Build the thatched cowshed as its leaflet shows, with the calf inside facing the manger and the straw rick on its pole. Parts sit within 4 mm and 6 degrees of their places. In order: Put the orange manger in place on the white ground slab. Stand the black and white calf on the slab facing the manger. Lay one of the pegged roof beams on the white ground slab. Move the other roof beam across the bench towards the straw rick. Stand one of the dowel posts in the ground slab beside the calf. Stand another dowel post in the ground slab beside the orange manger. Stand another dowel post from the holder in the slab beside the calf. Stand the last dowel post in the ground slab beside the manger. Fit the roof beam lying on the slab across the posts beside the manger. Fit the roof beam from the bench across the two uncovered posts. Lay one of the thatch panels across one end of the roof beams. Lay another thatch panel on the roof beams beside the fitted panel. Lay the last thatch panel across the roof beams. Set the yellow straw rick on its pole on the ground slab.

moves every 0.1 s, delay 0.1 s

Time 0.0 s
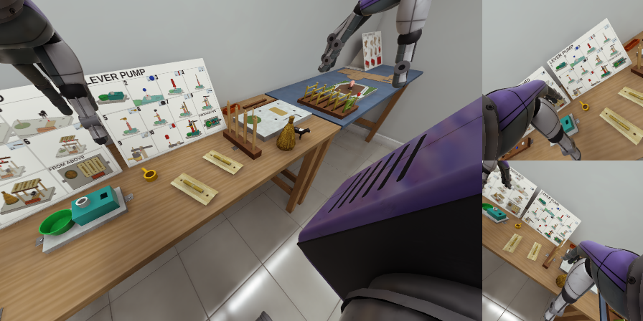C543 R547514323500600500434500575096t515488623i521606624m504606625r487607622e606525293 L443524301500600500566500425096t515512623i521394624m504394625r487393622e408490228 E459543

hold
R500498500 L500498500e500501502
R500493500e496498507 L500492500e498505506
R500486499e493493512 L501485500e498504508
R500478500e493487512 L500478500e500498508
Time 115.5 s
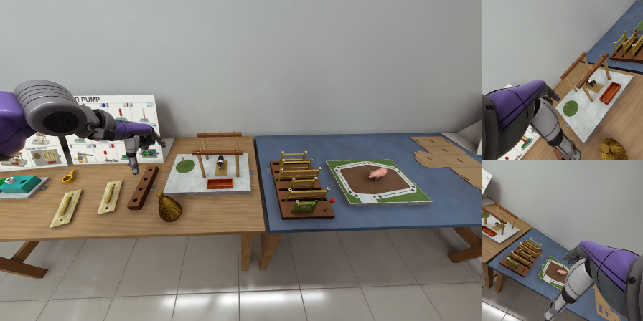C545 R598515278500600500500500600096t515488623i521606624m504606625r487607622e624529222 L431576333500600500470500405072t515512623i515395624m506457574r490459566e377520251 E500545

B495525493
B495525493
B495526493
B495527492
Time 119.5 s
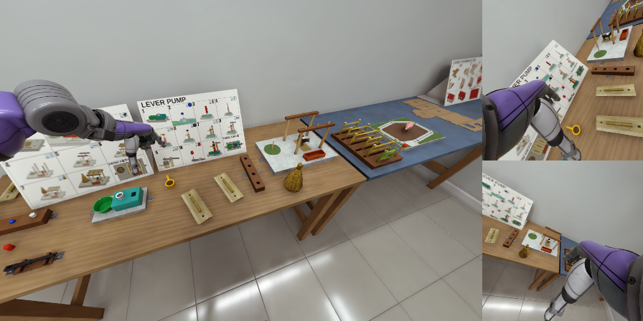C545 R598515278500600500500500600096t515488623i521606624m504606625r487607622e624529222 L431576333500600500470500405072t515512623i515395624m506457574r490459566e377520251 E500545

B492542488
B492543488
B492543488
B491542489
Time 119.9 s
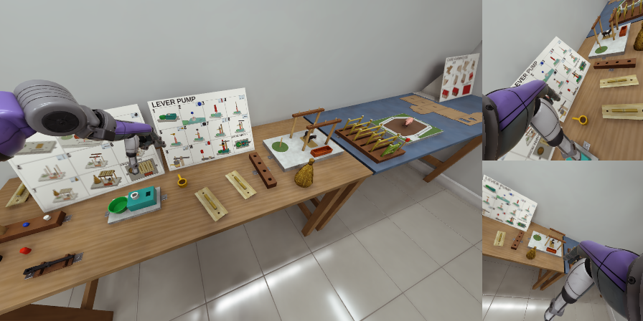C545 R598515278500600500500500600096t515488623i521606624m504606625r487607622e624529222 L431576333500600500470500405072t515512623i515395624m506457574r490459566e377520251 E500545

B491541489
B492542488
B492541488
B492541489
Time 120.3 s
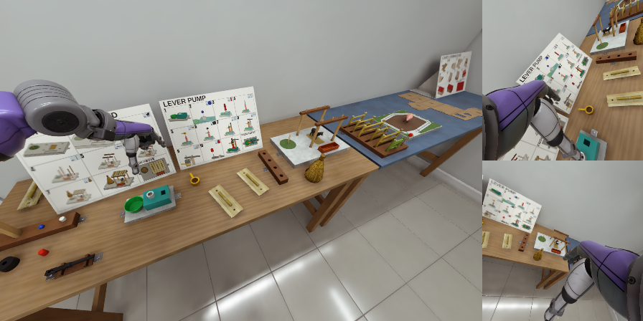C545 R598515278500600500500500600096t515488623i521606624m504606625r487607622e624529222 L431576333500600500470500405072t515512623i515395624m506457574r490459566e377520252 E500545

B492540489
B492539489
B492538489
B493537490
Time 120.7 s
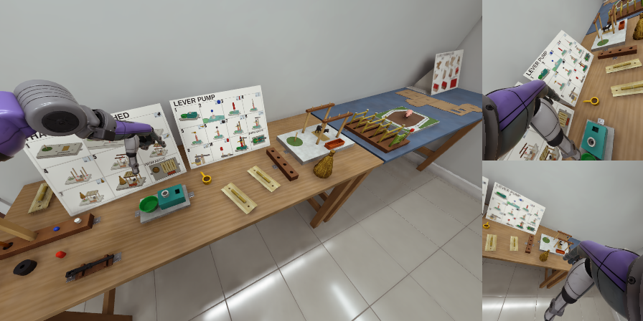C545 R598515278500600500500500600096t515488623i521606624m504606625r487607622e623529221 L431576333500600500470500405072t515512623i515395624m506457574r490459566e375520252 E500545

B493537490
B493536490
B493535490
B493535490
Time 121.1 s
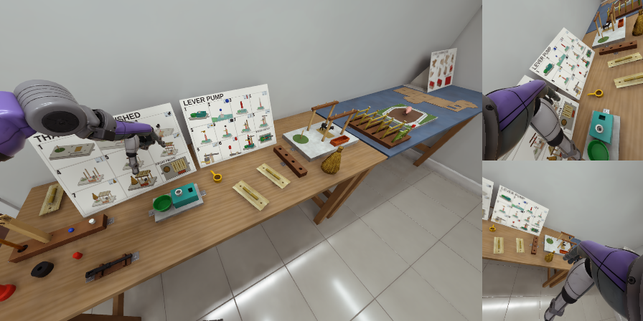C545 R598515278500600500500500600096t515488623i521606624m504606625r487607622e625529222 L431576333500600500470500405072t515512623i515395624m506457574r490459566e377520251 E500545

B493534490
B493533491
B493532492
B493532491
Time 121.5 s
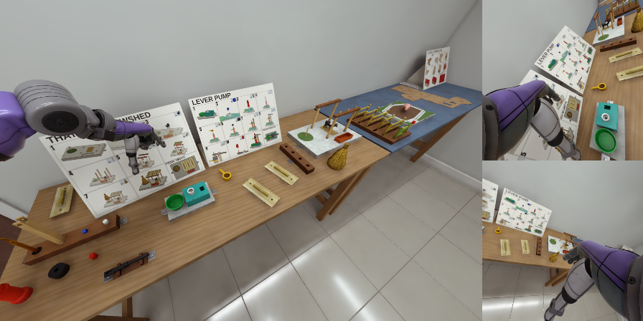C545 R598515278500600500500500600096t515488623i521606624m504606625r487607622e625529222 L431576333500600500470500405072t515512623i515395624m506457574r490459566e378520252 E500545

B494530491
B494529492
B495528493
B495527492
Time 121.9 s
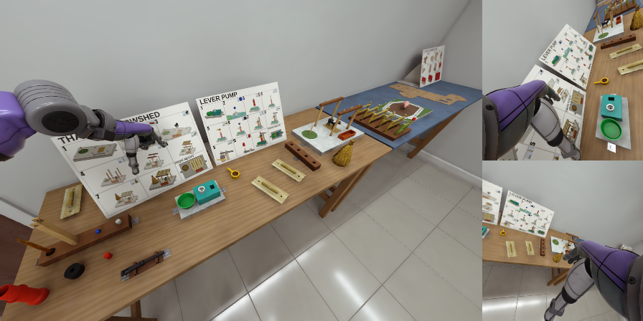C545 R598515278500600500500500600096t515488623i521606624m504606625r487607622e625529222 L431576333500600500470500405072t515512623i515395624m506457574r490459566e377520252 E500545

B495526492
B495525493
B495524494
B495523494
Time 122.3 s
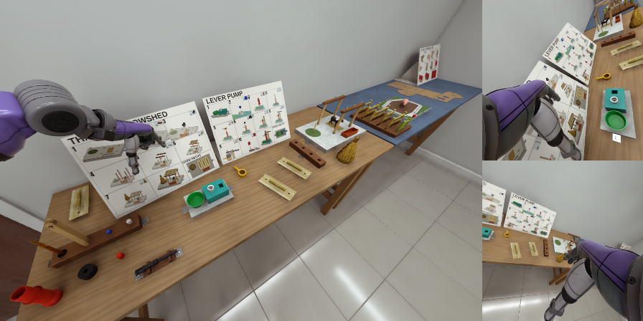C545 R598515278500600500500500600096t515488623i521606624m504606625r487607622e624529222 L431576333500600500470500405072t515512623i515395624m506457574r490459566e377520252 E500545

B495521494
B496520494
B496519495
B496518495
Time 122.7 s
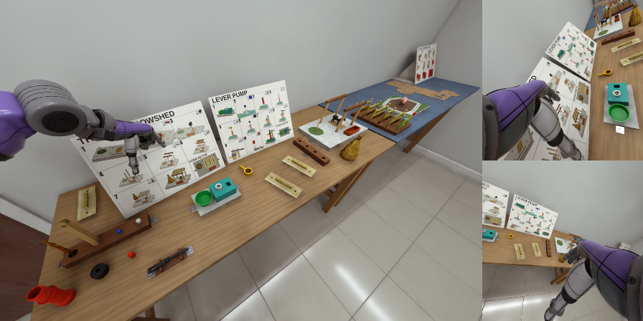C545 R598515278500600500500500600096t515488623i521606624m504606625r487607622e624529222 L431576333500600500470500405072t515512623i515395624m506457574r490459566e377520252 E500545

B497517495
B497516495
B497514496
B497512497
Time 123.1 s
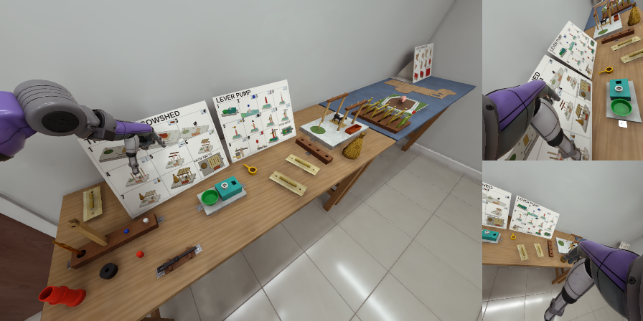C545 R598515278500600500500500600096t515488623i521606624m504606625r487607622e624529222 L431576333500600500470500405072t515512623i515395624m506457574r490459566e377520252 E500545

B498511497
B498510497
B498509498
B498508498
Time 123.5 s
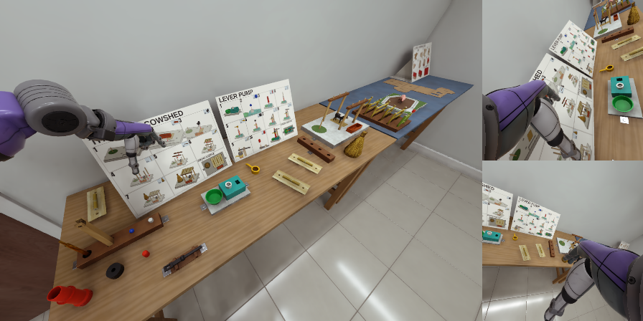C545 R598515278500600500500500600096t515488623i521606624m504606625r487607622e624529222 L431576333500600500470500405072t515512623i515395624m506457574r490459566e377520252 E500545

B499506498
B499505498
B499504499
hold
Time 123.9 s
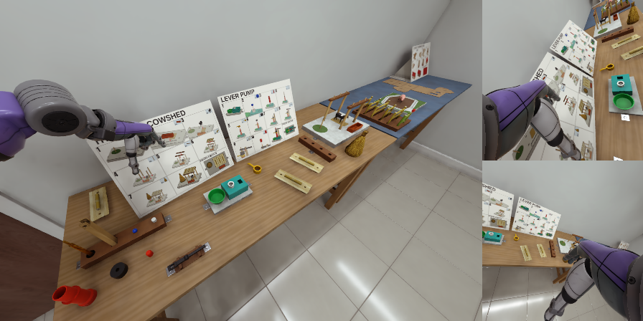C545 R598515278500600500500500600096t515488623i521606624m504606625r487607622e624529222 L431576333500600500470500405072t515512623i515395624m506457574r490459566e377520252 E500545

hold
hold
hold
hold
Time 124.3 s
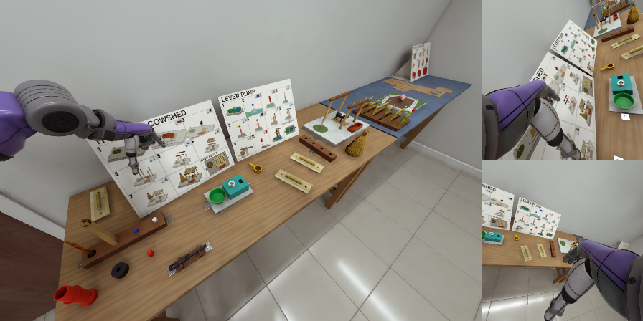C545 R598515278500600500500500600096t515488623i521606624m504606625r487607622e624529222 L431576333500600500470500405072t515512623i515395624m506457574r490459566e377520252 E500545

hold
hold
hold
hold
hold
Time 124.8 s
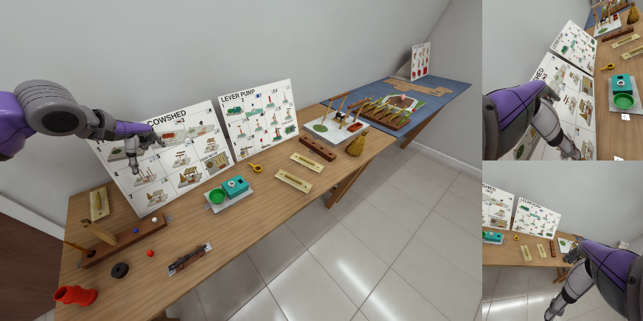C545 R598515278500600500500500600096t515488623i521606624m504606625r487607622e624529222 L431576333500600500470500405072t515512623i515395624m506457574r490459566e377520252 E500545

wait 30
L500494500t500496501i500501500
L500488500t500487502i500506502
L500481500t500484501i500511502
L500479500t500485495i500515498
L500482500t500488489
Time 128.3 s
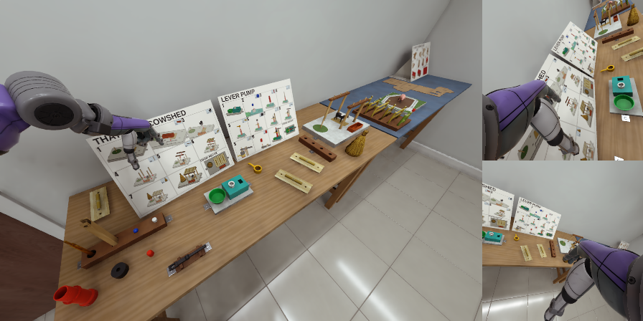C545 R598515278500600500500500600096t515488623i521606624m504606625r487607622e624529222 L431573333500600500470500405062t515504624i515398625m506457574r490459566e377519251 E500545

L500487500t500489484i500509490
L500492500t501491487i501510484
Lt501489492i501511486
Lt501490497i501510492
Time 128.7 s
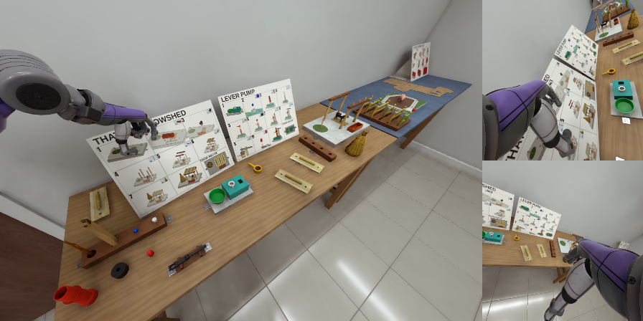C545 R598515278500600500500500600096t515488623i521606624m504606625r487607622e624529222 L431566333500600500470500405035t516487611i515416619m506457574r490459566e377518251 E500545

Lt501489499i501510498
Lt500497500i500502499
Lt500496498i501507497m500500498r500500498
Lt500503500i501504500m500499500r500501500
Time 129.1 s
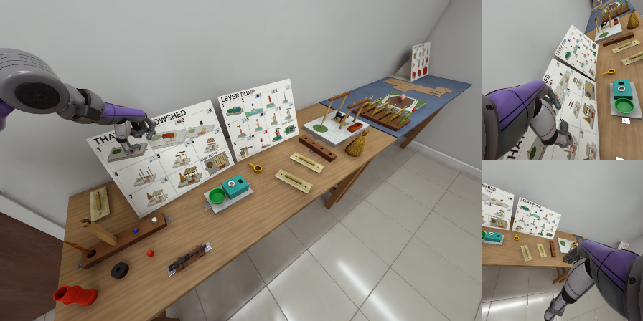C545 R598515278500600500500500600096t515488623i521606624m504606625r487607622e624529222 L431565333500600500470500405016t517474606i517430607m506457574r490459566e377518251 E500545

L500501500t500500501m500500501
Lt500499501i500501502m500500501r500500501
Lt500498500i500502500
Lt501490496i501510496m500500497r500499498
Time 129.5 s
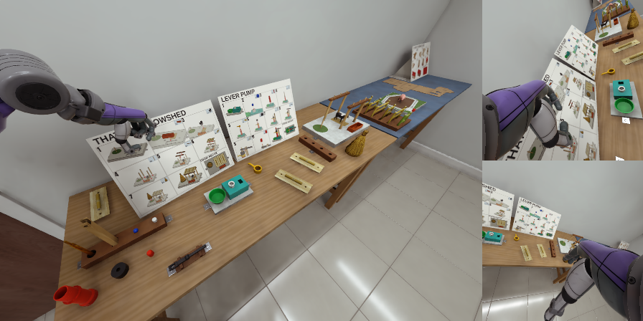C545 R598515278500600500500500600096t515488623i521606624m504606625r487607622e624529222 L431566333500600500470500405014t517474607i518434607m506456575r490460566e377518251 E500545

Lt500499500i500502500m500500499r500500501
Lt500501501i499498502m500500501r500500501 B499502500
Li499495502 B497507500
B494514500
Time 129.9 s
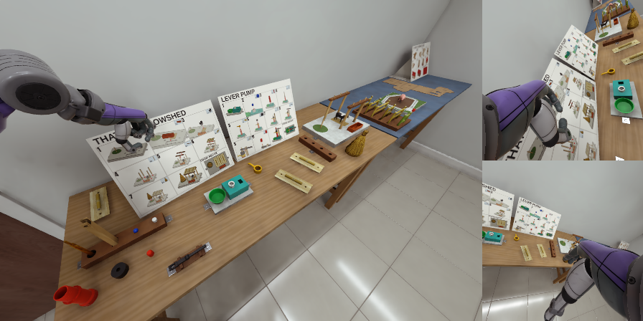C545 R598515278500600500500500600096t515488623i521606624m504606625r487607622e624529222 L431566333500600500470500405006t517469605i518438606m506457573r490460566e377518251 E500545

Li500499500 B491521499
B489528499
B487532499
B486534499
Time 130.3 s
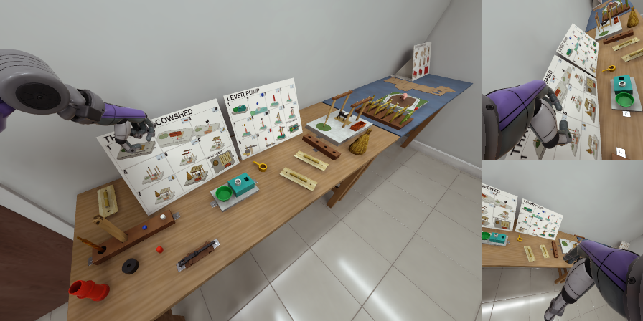C545 R598515278500600500500500600096t515488623i521606624m504606625r487607622e624529222 L431566333500600500470500405011t517472607i518435608m506457574r490460566e377518251 E500545

B485535499
B486534499
B487531499
B490525499
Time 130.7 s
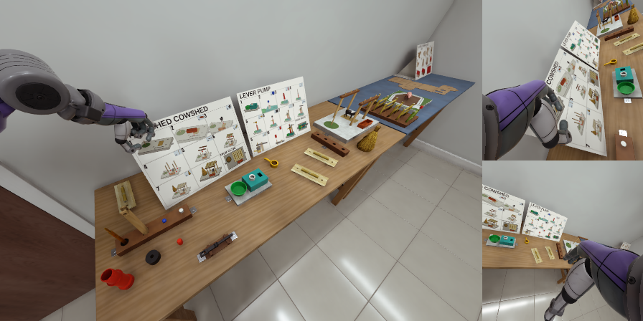C545 R598515278500600500500500600096t515488623i521606624m504606625r487607622e624529222 L431566333500600500470500405011t517472607i518435608m506457574r490460566e377518251 E500545

B493518499
B496511500
hold
hold
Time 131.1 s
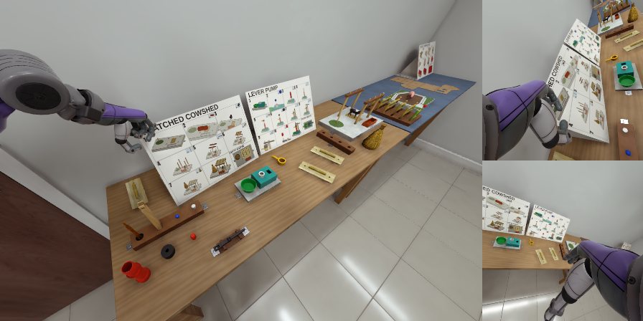C545 R598515278500600500500500600096t515488623i521606624m504606625r487607622e625529222 L431566333500600500470500405011t517472607i518435608m506457574r490460566e378518251 E500545

hold
hold
hold
L493507495500502500500
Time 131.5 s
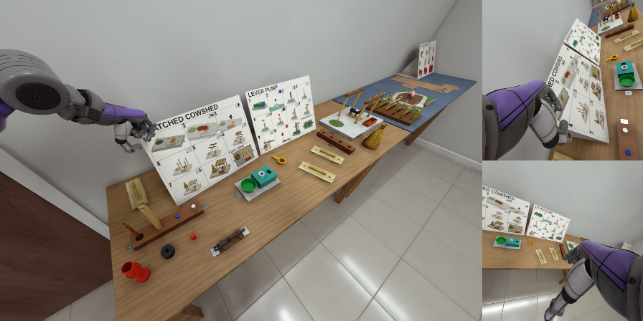C545 R598515278500600500500500600096t515488623i521606624m504606625r487607622e624529222 L431566333500600500470500405011t517472607i518435608m506457574r490460566e377518251 E500545

L487514489500505500500
L478524482500508500500
L473529478500510500500
L468535476500512500500
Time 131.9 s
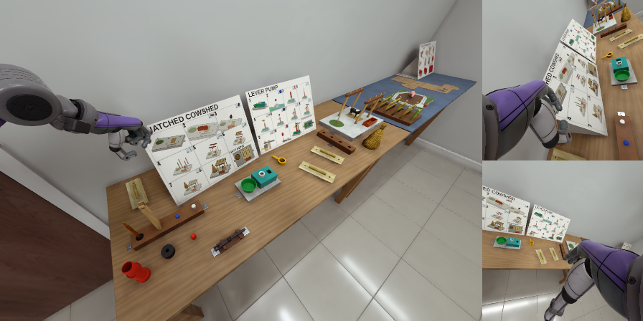C545 R598515278500600500500500600096t515488623i521606624m504606625r487607622e624529222 L427571329500600500464500407011t517472607i518435608m506457574r490460566e375521245 E500545

L467537478500513500500
L466539485500514500500
L466542494500515500500
L467543507500515500500
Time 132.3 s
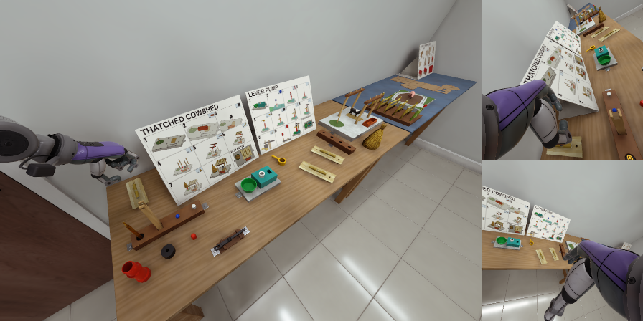C545 R598515278500600500500500600096t515488623i521606624m504606625r487607622e624529222 L413586321500600500448500415011t517472607i518435608m506457574r490460566e372527233 E500545

L470541519500514500500
L474539528500514500500
L476537534500514501500e516507552
L479534534501513501500
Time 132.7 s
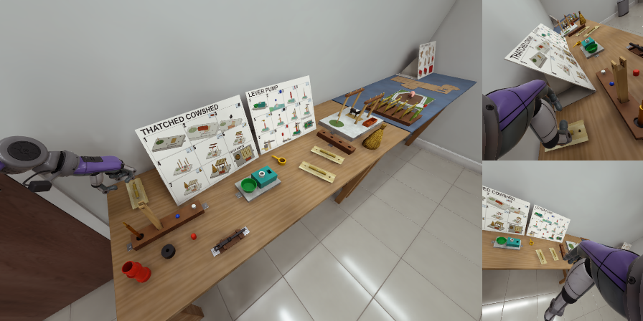C545 R598515278500600500500500600096t515488623i521606624m504606625r487607622e624529222 L402601325501600499434500425011t517472607i518435608m506457574r490460566e374529243 E500545

L481531531501511501500
L487528521501508500500
L493520512501506500500
L497512504
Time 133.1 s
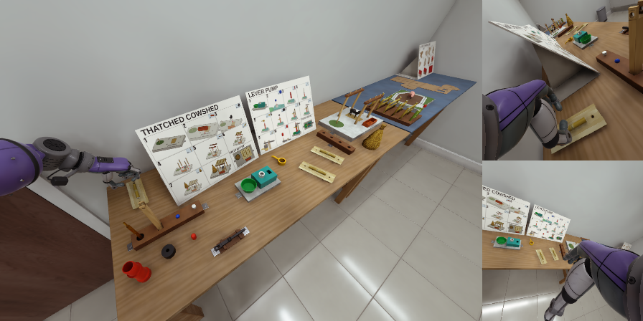C545 R598516278500600500500500600096t515488623i521606624m504606625r487607622e624529222 L394616339501600499421500439011t517472607i518435608m506457574r490460566e383536262 E500545

hold
hold
hold
L500507501
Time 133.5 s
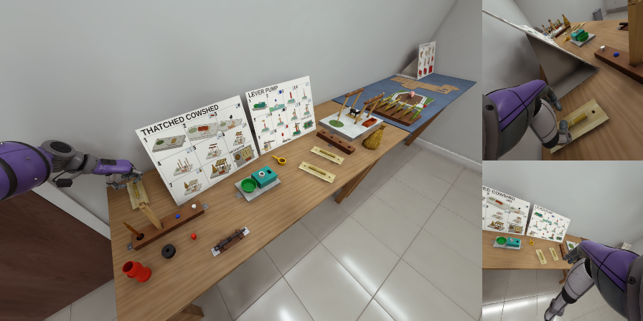C545 R598516278500600500500500600096t515488623i521606624m504606625r487607622e624529222 L393619340501600500419500441011t517472607i518435608m506457574r490460566e385539264 E500545

L500515501e504512502
L500522500500500501500e505517504
L500524500e507519504
L500521501
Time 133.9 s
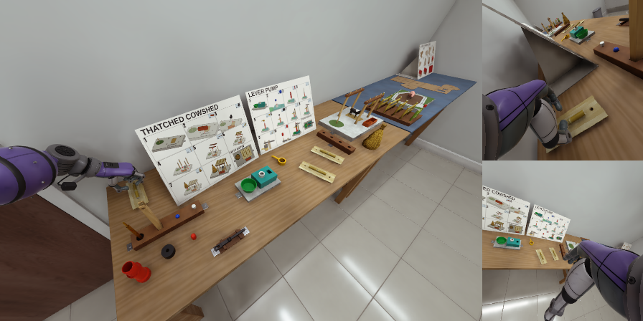C545 R598515278500600500500500600096t515488623i521606624m504606625r487607622e624529222 L393624340500600500419500441011t517472607i518435608m506457574r490460566e386543265 E500545

L500518500
L500509500
hold
hold
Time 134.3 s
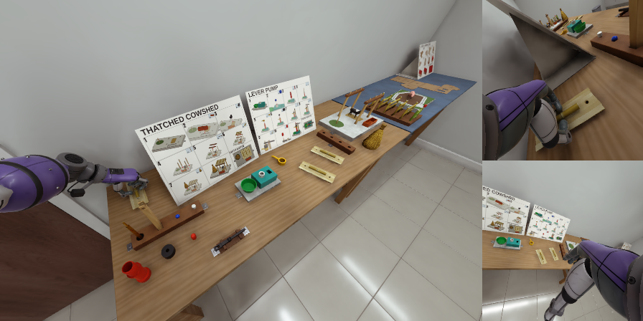C545 R598515278500600500500500600096t515488623i521606624m504606625r487607622e624529222 L393631340500600500419500441011t517472607i518435608m506457574r490460566e389548267 E500545

L500500500
Lt500497500i500503500
Lt500495500i500505500
hold
Li501505500
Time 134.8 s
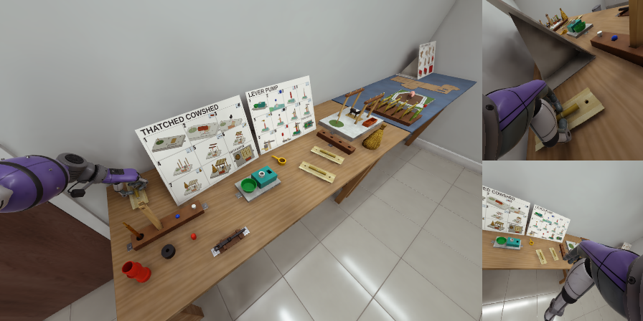C545 R598515278500600500500500600096t515488623i521606624m504606625r487607622e624529222 L393631340499600500420500441008t517469607i518437608m506457574r490460566e389548267 E500545

Li501505500
Lt500498500i500505500
Lt500498500i500505500
Lt500501499i500501499
Lt501498498i501503498m500500498r500500498
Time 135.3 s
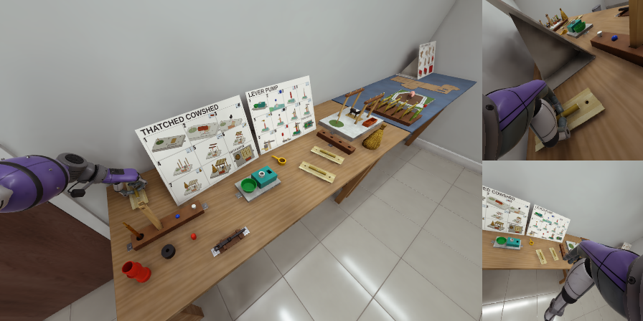C545 R598515278500600500500500600096t515488623i521606624m504606625r487607622e624529222 L393631340499600500419500441002t517466607i518443609m506457574r490460566e389548267 E500545

Li501503497m500500497r500500497
Lt501496498i501504498m500500497r500500497
Lm500500497r500500497
Lm500500497r500500497
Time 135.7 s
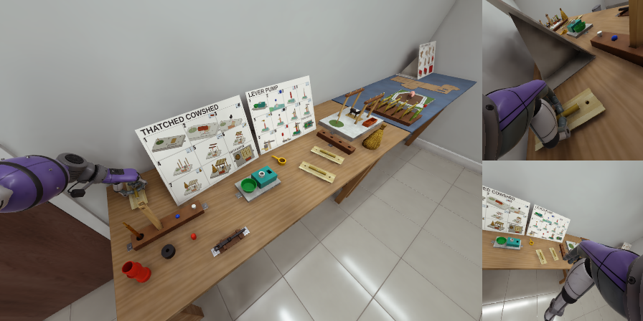C545 R598515278500600500500500600096t515488623i521606624m504606625r487607622e624529222 L393631340499600500420500441001t518466606i519444607m506457572r490459563e389548267 E500545

Lt500497499m500500497r500500497
Lm500500497r500500497
L500498500
L500490500500501500500m500500497r500499498
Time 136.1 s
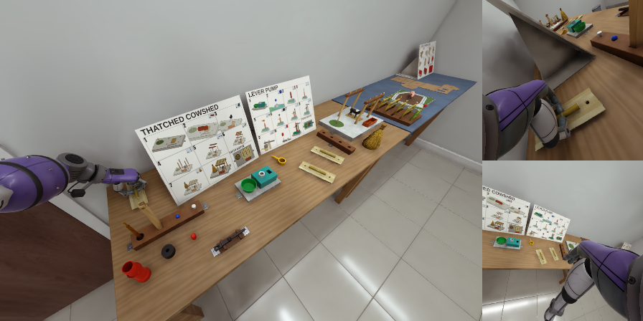C545 R598515278500600500500500600096t515488623i521606624m504606625r487607622e624529222 L393631340499600500420500441001t518466606i519444608m506456568r490459560e389548267 E500545

L500479500
L499465500500501500500
L500456500500502500500
L500449501500503500500
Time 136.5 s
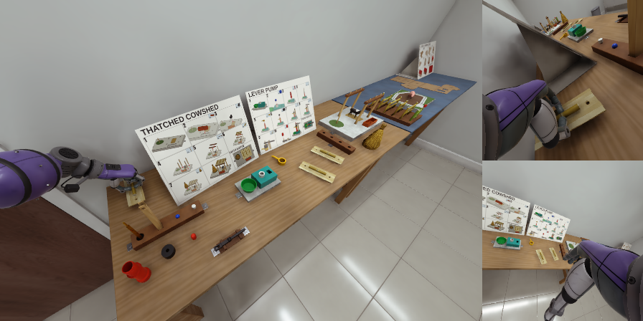C545 R598515278500600500500500600096t515488623i521606624m504606625r487607622e624529222 L393623340499600500419499442001t518466606i519444608m506456565r490458558e386543264 E500545

L500447500500503499500
L501446499499503499500e492476492
L504445498499503500500
L509447496500504500500
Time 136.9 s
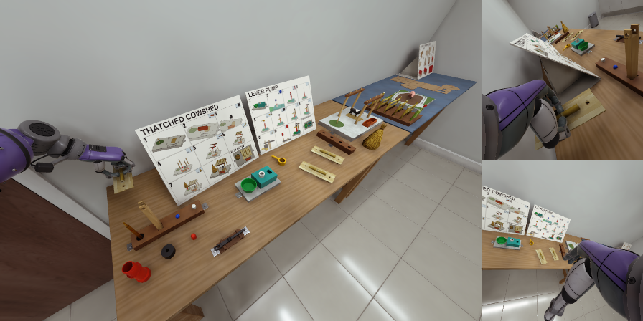C545 R598515278500600500500500600096t515488623i521606624m504606625r487607622e624529222 L393602340500600500417500445001t518466606i519444608m506456565r490458558e381534260 E500545

L513449493500504500500
L520453489499504499500
L527458485499504499500
L535466482500504500500
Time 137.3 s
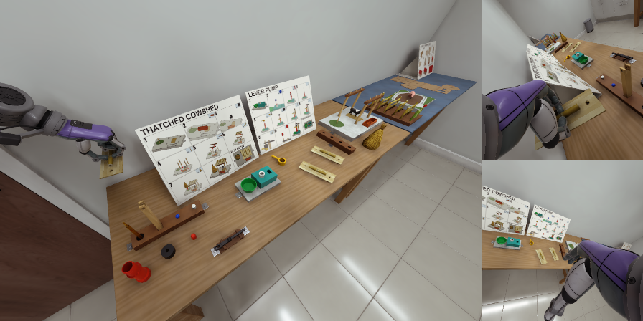C545 R598515278500600500500500600096t515488623i521606624m504606625r487607622e624529222 L398581337500600500414500449001t518466606i519444608m506456565r490458558e378526255 E500545

L540472479500504500500e494490485
L544481477500504499500
L547487475499504499500
L548494474499503499500
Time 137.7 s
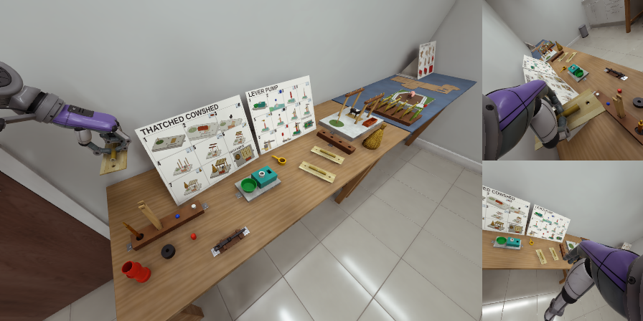C545 R598515278500600500500500600096t515488623i521606624m504606625r487607622e624528222 L414569329499600501411500454001t518466606i519444608m506456565r490458558e376523249 E500545

L548498474499503499500
L548500476500503499500
L550501478500503500500
L552501482500504500500e505494514
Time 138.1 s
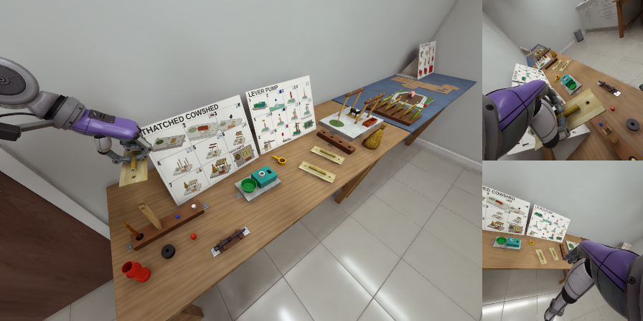C545 R598515278500600500500500600096t515488623i521606624m504606625r487607622e624528222 L434567318500600500409500458001t518466606i519444608m506456565r490458558e375523247 E500545

L552501487500504499500e510492523
L553500493500503499500
L555501497499503499500
L555500505500504499500
